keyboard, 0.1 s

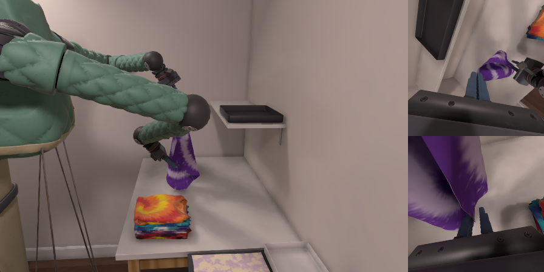R -143 529 1339, 65 74 15, 22 0 -98, 16. L -112 211 1380, 56 82 11, -77 56 -32, 2. Base. Camera 1472, 1 27 96, 100 -2 0

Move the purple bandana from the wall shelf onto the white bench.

R> x16
